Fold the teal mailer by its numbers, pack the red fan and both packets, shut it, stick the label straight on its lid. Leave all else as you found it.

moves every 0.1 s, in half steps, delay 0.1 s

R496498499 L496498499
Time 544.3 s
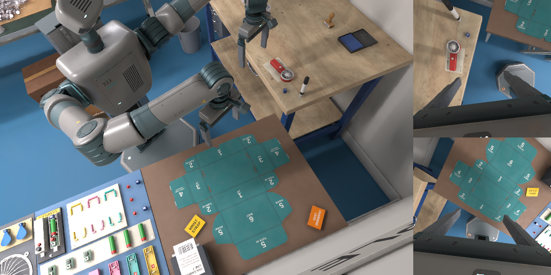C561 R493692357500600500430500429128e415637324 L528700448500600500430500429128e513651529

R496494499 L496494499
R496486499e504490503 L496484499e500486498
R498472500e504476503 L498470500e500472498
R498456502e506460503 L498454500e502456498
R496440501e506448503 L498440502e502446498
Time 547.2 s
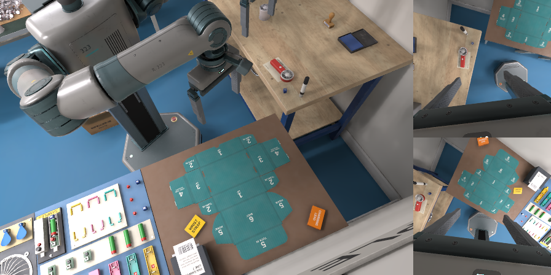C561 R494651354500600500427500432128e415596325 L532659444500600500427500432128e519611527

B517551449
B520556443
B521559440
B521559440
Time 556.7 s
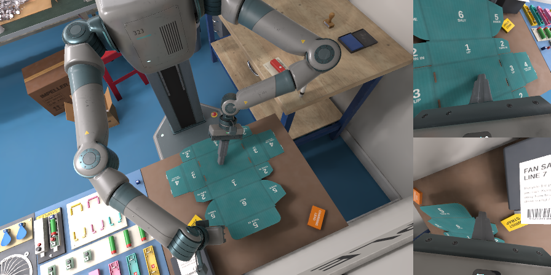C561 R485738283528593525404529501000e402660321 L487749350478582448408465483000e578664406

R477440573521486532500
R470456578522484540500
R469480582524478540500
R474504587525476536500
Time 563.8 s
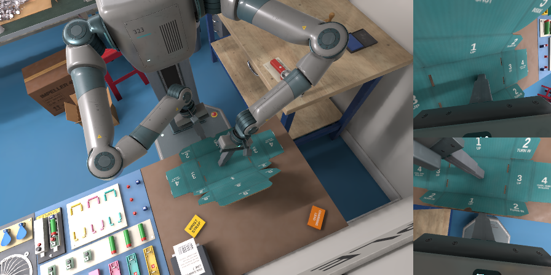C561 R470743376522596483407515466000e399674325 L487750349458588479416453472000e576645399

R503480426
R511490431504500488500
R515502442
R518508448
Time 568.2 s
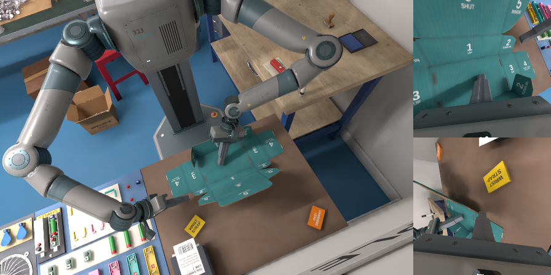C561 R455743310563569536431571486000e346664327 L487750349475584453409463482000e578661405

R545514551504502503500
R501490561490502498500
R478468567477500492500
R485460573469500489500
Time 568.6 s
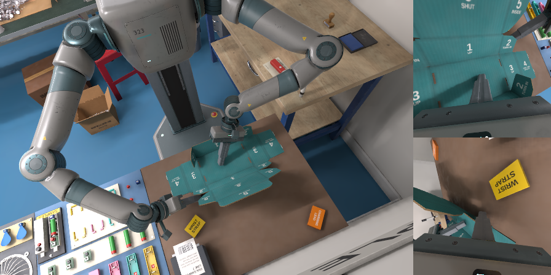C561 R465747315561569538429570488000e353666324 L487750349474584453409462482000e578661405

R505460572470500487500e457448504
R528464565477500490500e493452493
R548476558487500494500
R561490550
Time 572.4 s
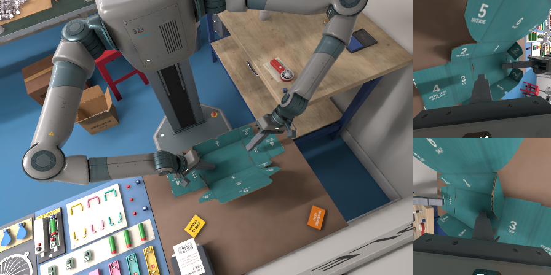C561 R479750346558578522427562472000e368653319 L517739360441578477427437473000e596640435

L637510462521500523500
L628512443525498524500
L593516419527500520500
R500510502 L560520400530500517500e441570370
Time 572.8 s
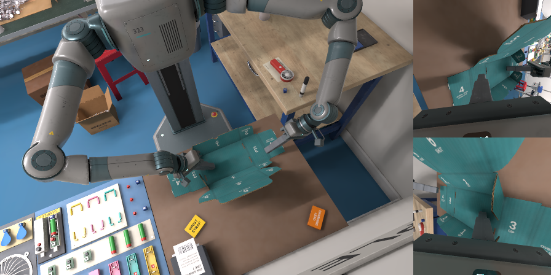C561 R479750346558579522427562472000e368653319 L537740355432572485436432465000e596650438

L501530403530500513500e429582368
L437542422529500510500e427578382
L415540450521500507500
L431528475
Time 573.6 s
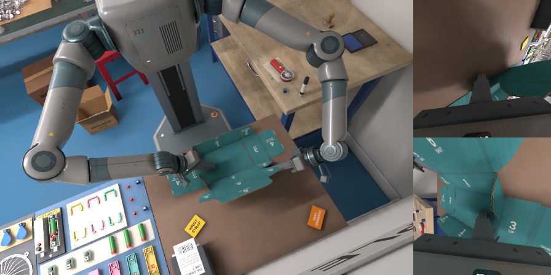C561 R479750346558578522427562472000e368654319 L534748337424565500444434450000e583665414

L499498508498500498500
L505488531492500497500
L508476556483500493500
L497468570470500487500
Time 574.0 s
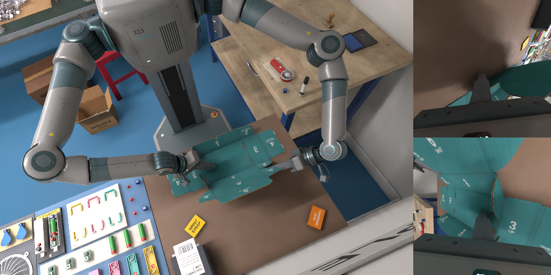C561 R479750346558578522427562472000e368654319 L533748338425566499443434451000e584665415

L481464568456500483500
L463464555450500480500e550458611
L450464539452500483500
L440468519465500489500
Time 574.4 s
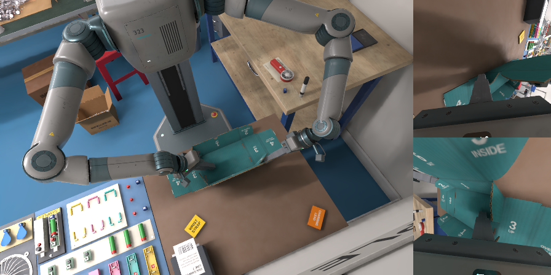C561 R479750347558578522427562472000e368653319 L532744348431571485437431464000e593658434

L434476506
L432490496
L431504489
L434516480e482510447
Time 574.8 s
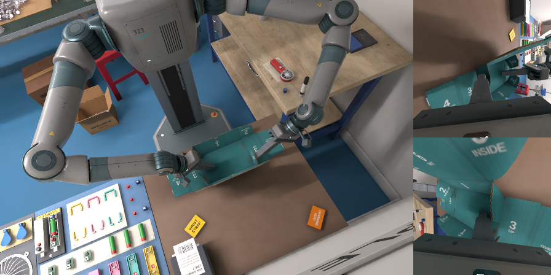C561 R479750347558578522427562472000e368653319 L522739350434571474434430475000e596655439

L441520475e479514442
L461516478e483512455
L480510487e490506474
Le495508491
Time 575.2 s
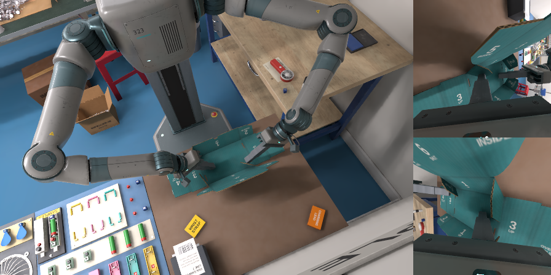C561 R479750347558578522427562472000e368653319 L513742347434571475434429475000e593656431

hold
hold
hold
L498500500
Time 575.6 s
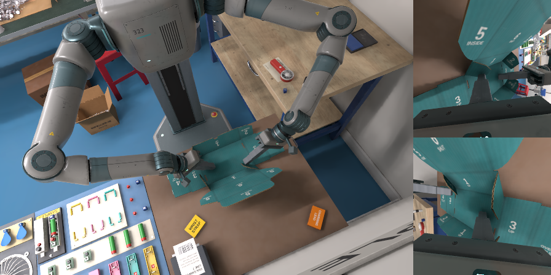C561 R479750347558578522427562472000e368653319 L512743346434571475434429475000e593657431

L497502495
L500502498
L529496525
L564486560e525488573
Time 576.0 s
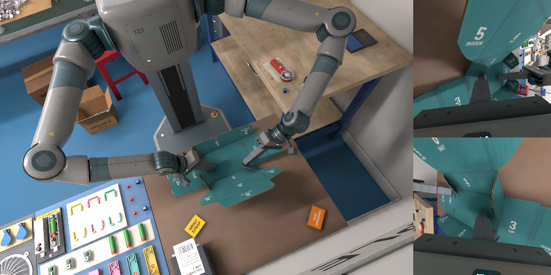C561 R479750347558578522427562472000e368653319 L512743346434571475434429475000e592657430

L587480594499500496500e536474611
L589480617496500489500e537462631
L577486631493500481500
L558494638488500472500
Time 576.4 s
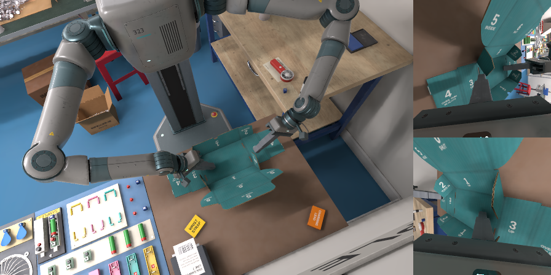C561 R479750347558578522427562472000e368653319 L525740360436572473432431475000e597654445

L533502641483498469500
L507510639478498470500
L481516625473500478500
L461518607470502485500
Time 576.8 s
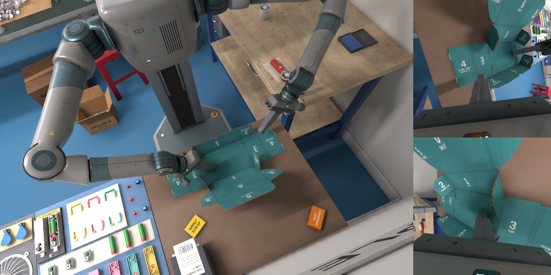C561 R479750347558578522427562472000e368653319 L531741382449579465422441481000e600648469

L433522565466504499500
L405526514463508515500
L411520474472510522500
L450510460487510518500
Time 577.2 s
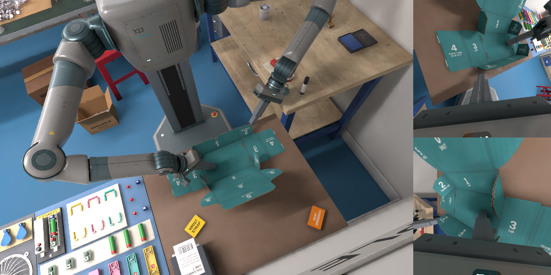C561 R479750347558578522427562472000e368653319 L521745392449571452421439493000e599650482

L496496459502504512500
L523488457515502508500e507472444
L524482451527500510500e504484446
L516478446536500514500e502494438
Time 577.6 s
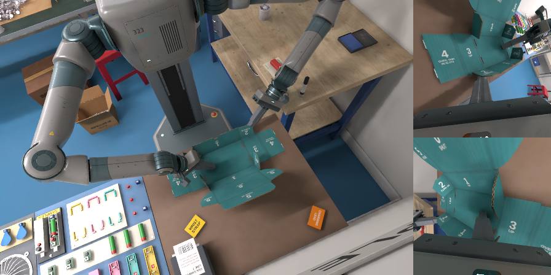C561 R479750347558578522427562472000e368653319 L519745385442567454426433495000e600651472

L501472441544500517500e499494415
L487470441546500519500
L468472446534500515500
L455480453
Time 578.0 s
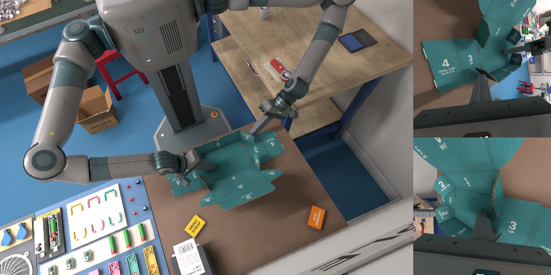C561 R479750347558578522427562472000e368653319 L520742376436571471432430479000e600650460

L446490459508500503500
L441500465
L437512474e485502427
L435520486e484502431
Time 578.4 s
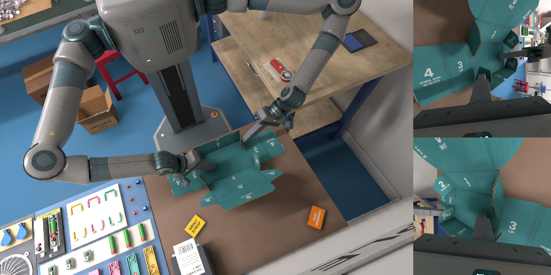C561 R479750347558578522427562472000e368653319 L511740370434571475434429475000e598650448

L446520496
L465512503
L511488508499502496500
L553462512497506491510
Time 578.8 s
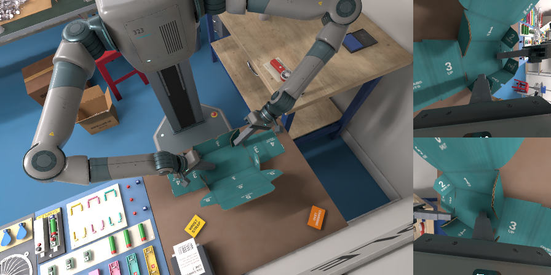C561 R479750347558578522427562472000e368654319 L504743368434571475434429475000e596650439

L570432503491520476500
Re506504499 L564414490486536459522e504418501
L546418479482556449500e491408456
L532436477479568442524e480410430
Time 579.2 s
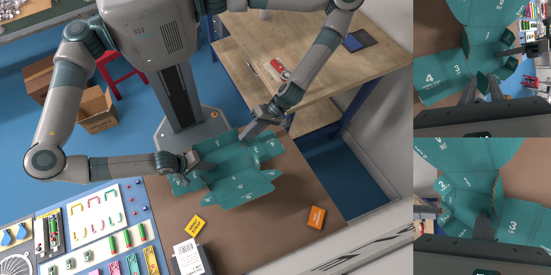C561 R479750347558578522427562472000e368654319 L514733369441578478423438487032e598643444

L523456481478578444500
L520470487478584444524
L518478491478588448500
L516482490479590450522e462448421
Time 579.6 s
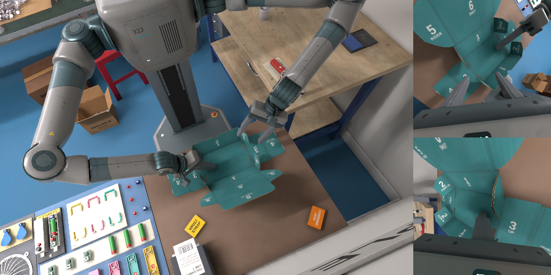C561 R479750347558578522427562472000e368653319 L518726366461591489411465529079e595630433

L510494489481592455500e461456423
L502506486484594459523e458466419
L496516485487596466500e452478416
L492522485491594468500
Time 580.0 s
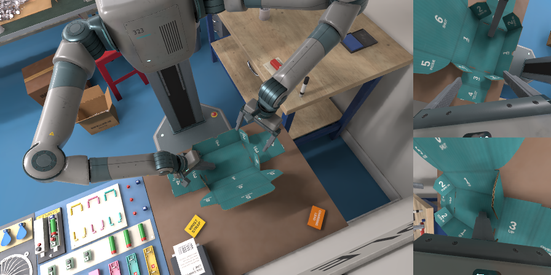C561 R479750347558578522427562472000e368653319 L519726364480598494433491573124e589623422

L494518487495570477500
L495510493498540488500
L498504498499516496500
hold
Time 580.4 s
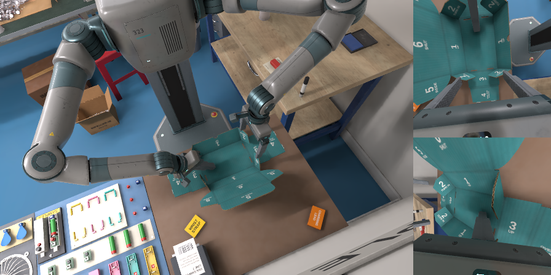C561 R479750347559578522427563472000e368653319 L518728362490599497464500593124e583621411

hold
hold
L502512502500500500500
L506526503e504532499
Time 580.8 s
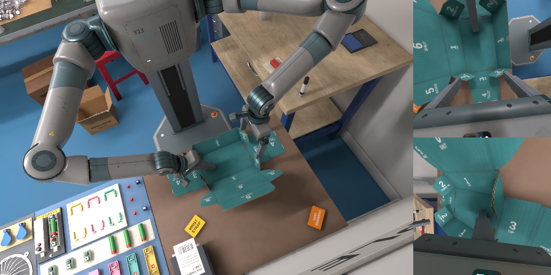C561 R479750347558578522427562472000e368653319 L518728362490599496465500594124e583621411

L506532503500502500500e508544501
R494506501 L504530501e510548503
R467480491503502496500 L502520500
R436450480503502492500
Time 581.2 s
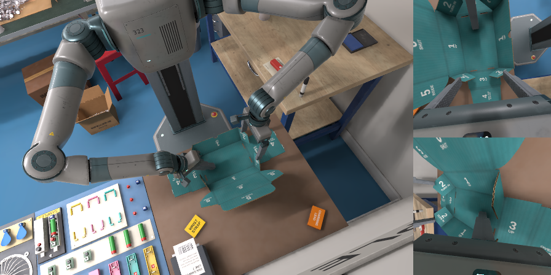C561 R479750347559578522427563472000e368653319 L519732361490599496465501594124e584626412

R404426469502502498500e395434514
R392412467497500504500e396416518 L493510505
R387418469494500515500
R387428469492500523500
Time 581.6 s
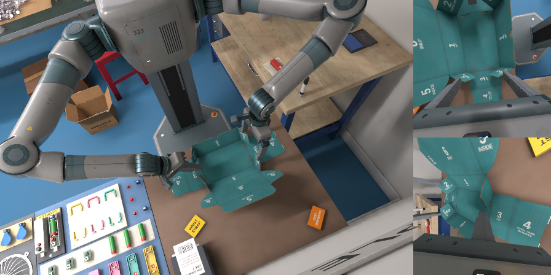C561 R465739342559577522427563473000e354645321 L519733361491599495465501594124e585627412

R390448467489498535500
R392470463485498544500e470446514
R395490460482498554500
R397502458479500559500
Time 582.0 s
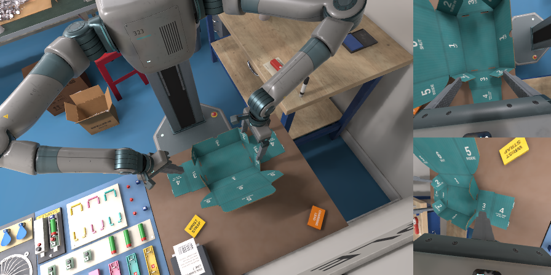C561 R448731336544588516417547469000e343633325 L519733361491599495465501594124e585628413

R407522459477496559500e545474487
R419544463475490559500e568496478
R440580471475482557500e590538469
R459602479476476551500e604564467
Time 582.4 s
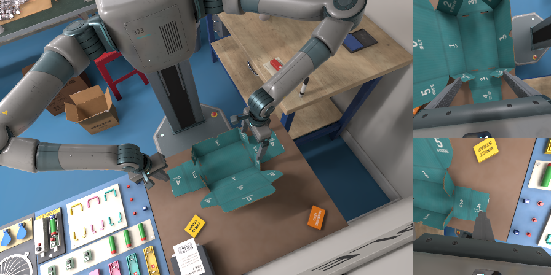C561 R433735330514599506409516463000e347628323 L519733361491599495465501594124e585628412

R477586488482478538500e587562475
R491552495e555542486
Re527514494
hold
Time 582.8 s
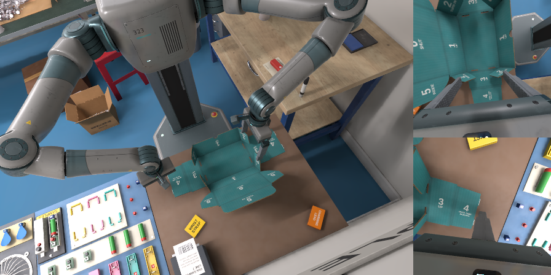C561 R429748328494600497412494453000e360636319 L520733361490599495465502594124e585627412

hold
hold
R500508502
R502518502
R501524504
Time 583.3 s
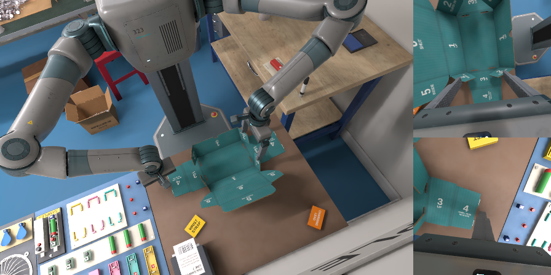C561 R429748328494600497412493452000e362636319 L519733361491599495465501594124e585627412

R504520503
R506512503
R508506503
R512504504
